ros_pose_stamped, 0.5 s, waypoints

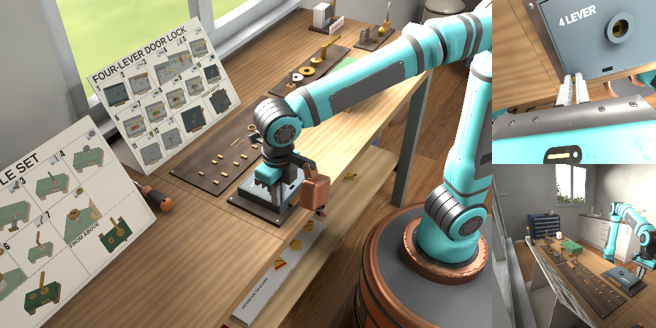R 296 520 905, 0 0 -100, 10 -100 0, 8. Camera -285 1117 1737, 57 -50 -65, -69 -72 -5
pose: {position: {x: 0.2958, y: 0.5197, z: 0.9055}, orientation: {x: 0.999, y: 0.050, z: 0.001, w: 0.001}}
gripper: {position: 0.0080}

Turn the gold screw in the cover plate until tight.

pose: {position: {x: 0.2961, y: 0.5199, z: 0.9053}, orientation: {x: 0.852, y: -0.524, z: 0.002, w: -0.001}}
gripper: {position: 0.0000}
